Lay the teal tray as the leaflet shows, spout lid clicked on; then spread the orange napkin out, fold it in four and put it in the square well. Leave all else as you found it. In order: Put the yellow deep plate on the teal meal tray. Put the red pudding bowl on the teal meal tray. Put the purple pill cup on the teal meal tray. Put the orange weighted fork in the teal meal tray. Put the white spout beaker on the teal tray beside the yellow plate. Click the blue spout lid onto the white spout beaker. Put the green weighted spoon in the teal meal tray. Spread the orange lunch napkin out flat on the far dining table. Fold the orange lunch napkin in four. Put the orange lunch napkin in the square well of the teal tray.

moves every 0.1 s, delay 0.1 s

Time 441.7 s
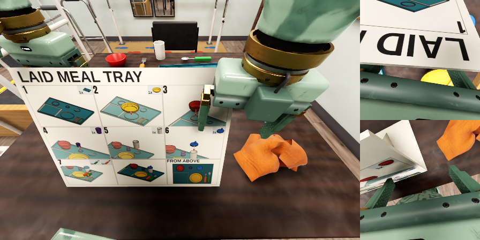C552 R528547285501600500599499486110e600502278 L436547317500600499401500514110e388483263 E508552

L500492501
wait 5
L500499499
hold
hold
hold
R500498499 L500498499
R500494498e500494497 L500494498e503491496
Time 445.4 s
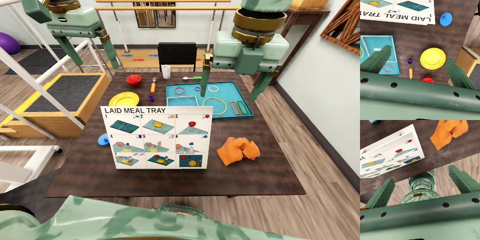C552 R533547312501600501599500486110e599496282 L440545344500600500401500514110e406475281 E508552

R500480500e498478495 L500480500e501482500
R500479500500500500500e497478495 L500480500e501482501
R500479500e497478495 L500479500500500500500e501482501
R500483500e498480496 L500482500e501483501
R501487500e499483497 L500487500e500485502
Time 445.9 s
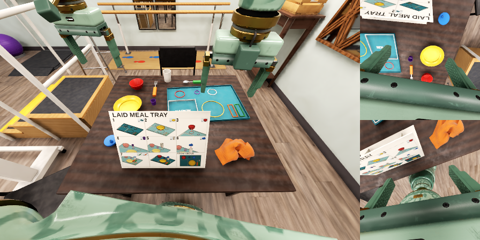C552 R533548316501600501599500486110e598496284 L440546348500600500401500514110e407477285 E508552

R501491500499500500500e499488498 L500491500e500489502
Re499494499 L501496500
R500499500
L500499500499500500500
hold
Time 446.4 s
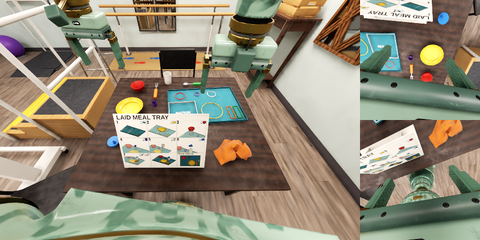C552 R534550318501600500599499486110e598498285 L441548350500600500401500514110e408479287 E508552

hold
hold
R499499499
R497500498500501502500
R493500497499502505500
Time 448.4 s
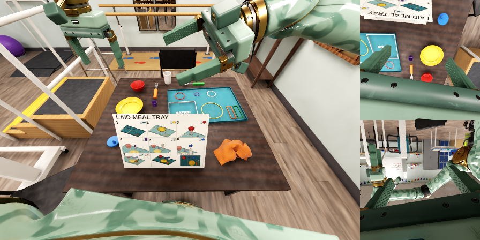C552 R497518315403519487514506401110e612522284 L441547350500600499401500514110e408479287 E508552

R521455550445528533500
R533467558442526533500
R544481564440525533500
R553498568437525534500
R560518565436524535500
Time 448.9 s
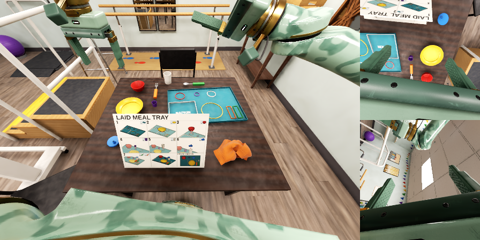C552 R515505346412476541498416446110e619535279 L441548350500600499401500514110e408479287 E508552

R564537557436523535500
R567556548435524536500e512526482
R564570533437524534500e511525482
R560582517437524533500e510524481
R553586499440523531500e510519480
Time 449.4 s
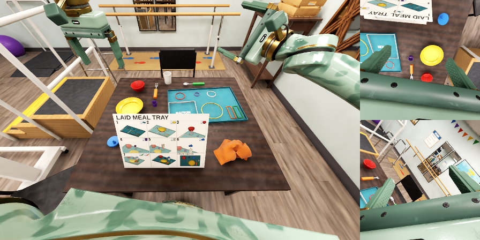C552 R547534367447509585552425540110e625547270 L441548350500600499401500514110e408479287 E508552

R547588483441524528500e510516479
R540584467444524524500e509513480
R534574455448523519500e509509481
R531562448452522514500e509505482
R529547445457520509500e508501484
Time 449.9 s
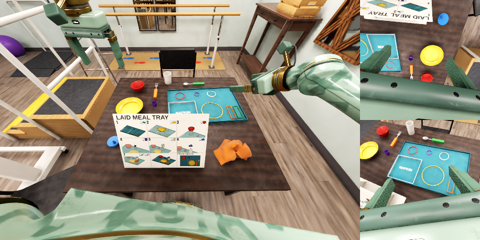C552 R566571353464564568587498549110e629552261 L441547350500600499401500514110e408479287 E508552

R529531446463519503500e507497486
R529521449468517499500e506495488
R528513452472515497500e506494489
R527508456477514495500e506495489
R525504459480512494500e505493491
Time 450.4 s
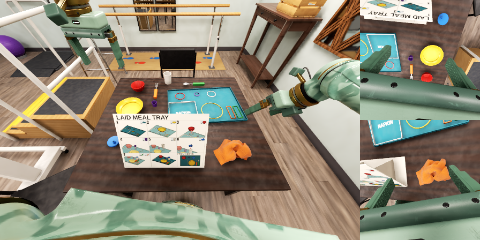C552 R582585325479593529598519510110e634551251 L441548350500600499401500514110e408479287 E508552

R524501463483511493500e504494492
R522499468485509493500e504496492
R520498472488507493500e503495494
R518496476490506493500e503495494
R516496480492505494500e502496495
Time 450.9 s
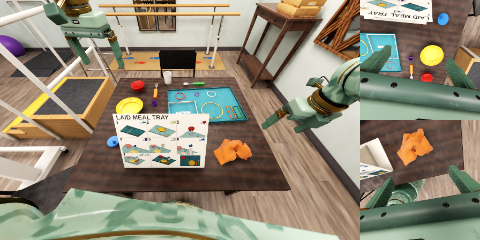C552 R593584309493599508599507491110e636548247 L441547350500600499401500514110e408479287 E508552

R512497484494504495500e502498495
R510498488495504496500e501497498
R507497491496503497500e501496499
R505498495e501498498
R502499497499500499500e500499500
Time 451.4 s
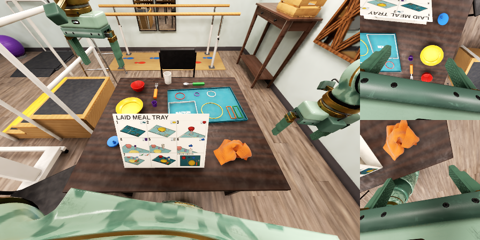C552 R598583304499600500599501485110e637547245 L441548350500600499401500514110e408479287 E508552

Re500501500
hold
hold
hold
L497498500501500499500
L492494500503498499500
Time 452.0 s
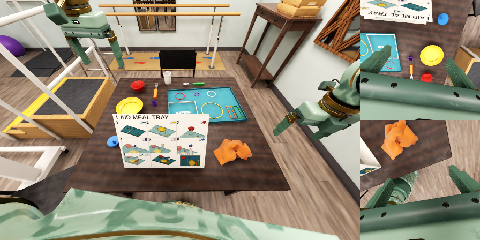C552 R598583304500600500599500485110e637547245 L440547350500600499401500514110e407479287 E508552

L484489501504496498500
L476483501506495497500
L468480500508494496500
L462478499509492494500
L457478497510491493500
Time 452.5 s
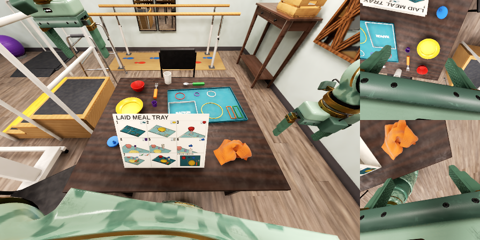C552 R598583304500600500599500485110e637547245 L427539351506599512400506504110e396480277 E508552

L454479495511491491500e461520467
L451483493512492490500e459529466
L450490493512494491500
L451499493511497492500
L452510495511502494500e468548477
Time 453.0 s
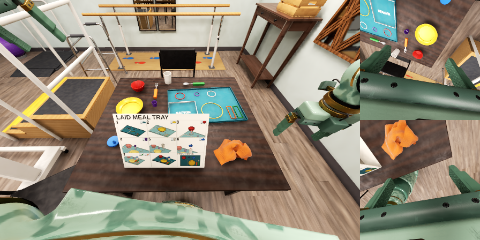C552 R598583304500600500599500485110e637547245 L402532348520592533403523496110e376496260 E508552

L455524498511509498500e473552484
L460537501510516503500e479555492
L468548505508522508500e486554500
L480554510507527512500e493549511
L493557515507532515500
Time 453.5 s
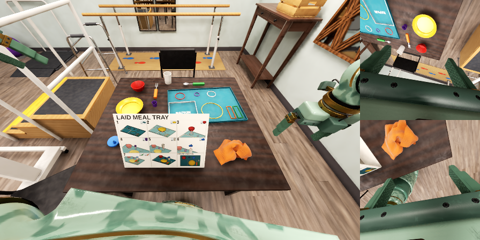C552 R598583304500600500599500485110e637547245 L385551350528587540406517530110e367523258 E508552

Re499501501 L506555519507536517500e503543525
L517549524507539518500e508540531
L527539527507540519500e513530537
L533533528507540520500e516523538
L535523529508539520500e517514536
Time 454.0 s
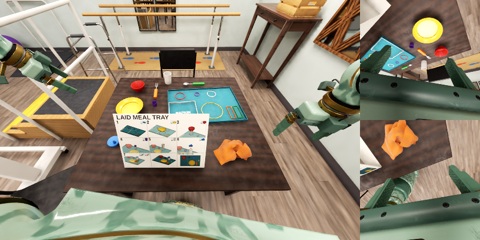C552 R598583304500600500599500485110e637548245 L394575362526591533447485584110e371542274 E508552

L534514527507536519500e518507533
L532507525507534518500e519502533
L529501522506529517500e517499526
L525499518506525516500e515497523
L520497515505521513500e513496518
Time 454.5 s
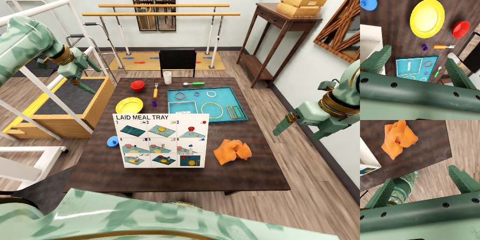C552 R598583304500600500599500485110e637548245 L410579374515594531508467594110e381543290 E508552

L515496511504516510500e510495514
L509496507502510507500
L505498503501505504500
L501499501501501501500
hold
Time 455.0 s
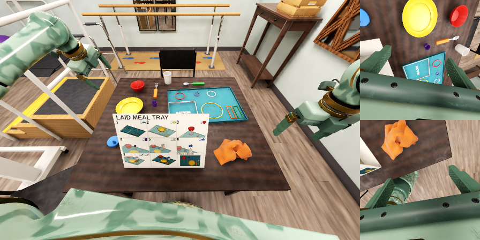C552 R598583304500600500599500485110e636548245 L415578378510594532528466590110e384542294 E508552

hold
hold
L500510499500500500492
L500523498500500500478
L500537497
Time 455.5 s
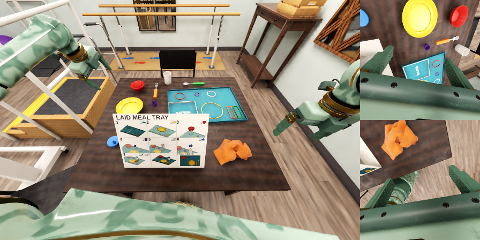C552 R598583304500600500599500485110e636548245 L415581378510594533528466590089e384542294 E508552

L500544496500500500486
L500549496
L500550496500500500486
L501550496
L501549496500500500487
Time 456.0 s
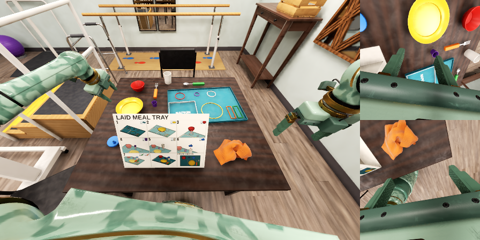C552 R598583304500600500599500485110e637548245 L415607376510594532528466590060e383552290 E508552

L500550496
L500550496500499500486
L500549496
L501547496501500500492e508516501
L500540496
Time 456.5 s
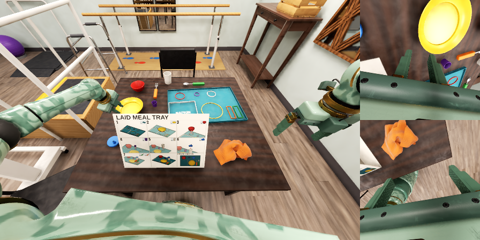C552 R598583304500600500599500485110e637548245 L415633374510594532527466590025e387562290 E508552

L500530497
L500516498
L500505499
hold
hold
hold
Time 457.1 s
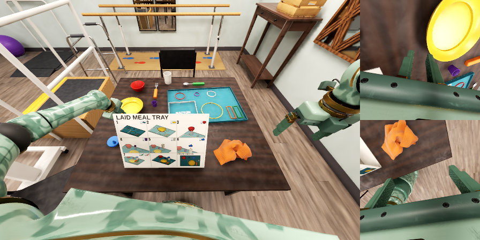C552 R598583304500600500599500485110e637548245 L415642373510594533528466590025e389565290 E508552

hold
L500499500
L500499501
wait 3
B501499501
B505497505
B511494510
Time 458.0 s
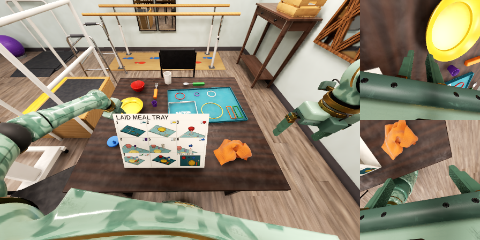C552 R598583304500600500599500485110e637548245 L415642373510594533528466590025e389565290 E508552

B517491516
B522489520
B525488523
B527487525
B527487525
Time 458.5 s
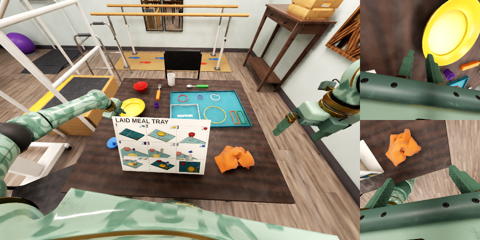C552 R598583304500600500599500485110e637548248 L415641373510594533528466590025e389565291 E508552

B525487523
B521489520
B517491516
B512494511
B507496506
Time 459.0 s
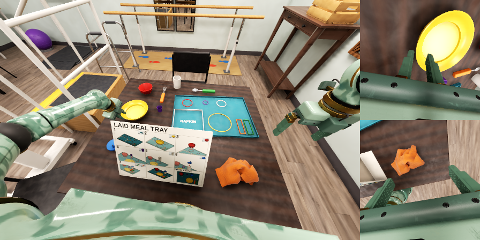C552 R598583303500600500599500485110e636548245 L415642373510594533528466590025e389565290 E508552

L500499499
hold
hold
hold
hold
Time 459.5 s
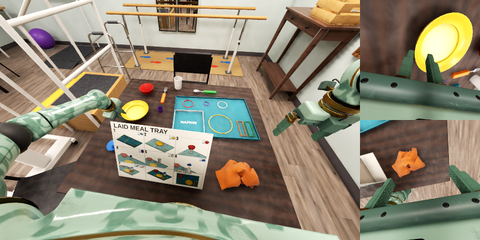C552 R598583304500600500599500485110e637548245 L415641373510594533528466590025e389565290 E508552

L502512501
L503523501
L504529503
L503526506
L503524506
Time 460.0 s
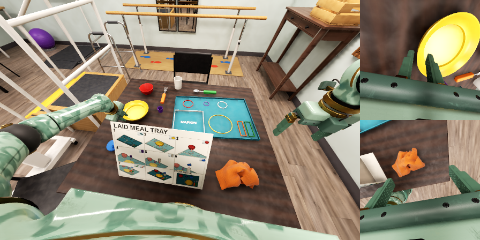C552 R598583304500600500599500485110e637548245 L416651374510594533528466590025e395570293 E508552

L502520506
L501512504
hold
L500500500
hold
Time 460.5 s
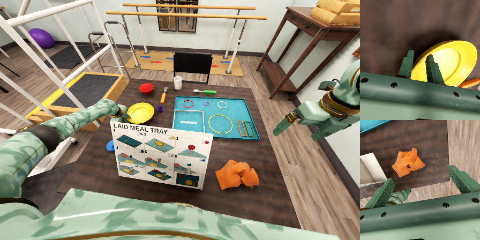C552 R598583304500600500599500485110e637548245 L417658377510594533528465590025e400574295 E508552

hold
hold
L498488496
L497477492
L498469487500503500500
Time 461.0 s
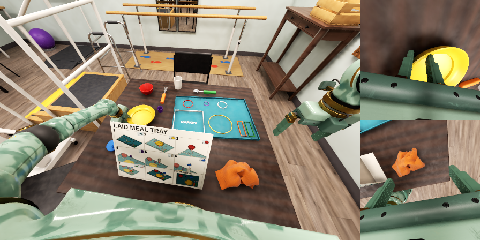C552 R598583303500600500599500485110e636548245 L417655375510594533528465590025e396571293 E508552

L502469484499508500500
L507474481499516500500
L511481481500522500500
L509490486500517500500
hold
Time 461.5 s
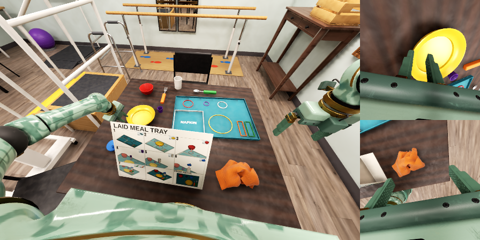C552 R598583304500600500599500485110e637548245 L419642367517594530548466581025e386565287 E508552

hold
hold
hold
hold
L506510496
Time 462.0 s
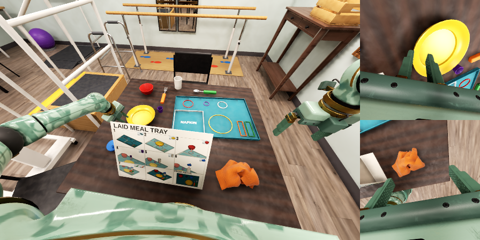C552 R598583304500600500599500485110e637548245 L420642366518594529550466580025e386565287 E508552

L511521493
L511527494
L508525500
L506525504
L505522505
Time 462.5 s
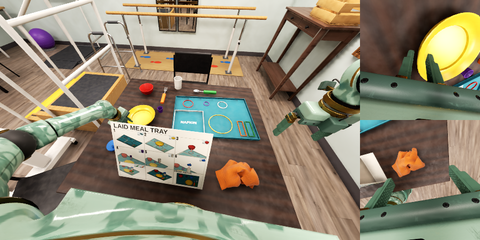C552 R598583304500600500599500485110e637548245 L425654365518594529550466580025e392571288 E508552

L503513504
hold
L499499500
hold
L500500499500500500475
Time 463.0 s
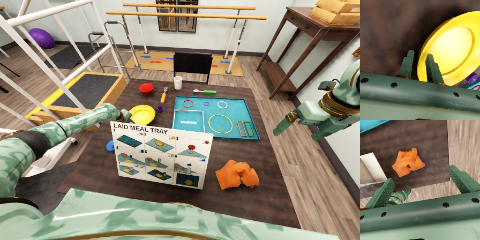C552 R598583304500600500599500485110e637548245 L425658366518594529550466580025e394573289 E508552

hold
hold
L499501499
hold
hold
L500487500
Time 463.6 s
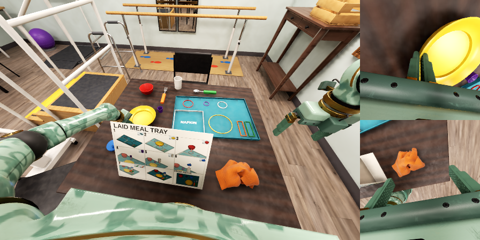C552 R598583304500600500599500485110e637548245 L425657366518594529550466580005e394573289 E508552

L502474500
L512462500500499500500
L523458499500497499500e491482503
L533456498501496499500e495483507
L537457498500496499500
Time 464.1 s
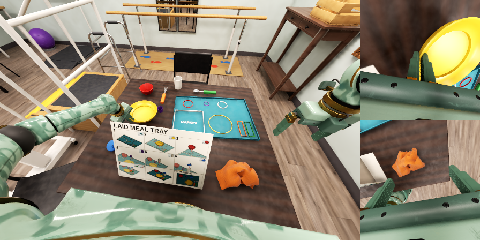C552 R598583304500600500599500485110e637548245 L431642366517594529548466581005e390567290 E508552

L540457498500497500500
L540457498500496500500
L540458498500496499500
L540457498501496499500
L539457498501496499500
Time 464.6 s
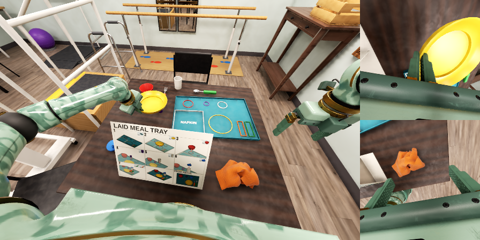C552 R598583304500600500599500485110e637548245 L454618365514594530541467585005e394561298 E508552

L539457498500496499500
L540457498500496499500
L540458497500497500500
L539457497500496500500
L539458498500496500500
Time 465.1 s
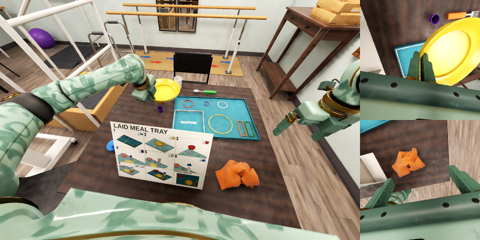C552 R598583304500600500599500485110e637548245 L474597364511594531534467588004e406553309 E508552

L539457498501496499500
L538459498501496499500
L533463498
L526472498500498500500
L514484498
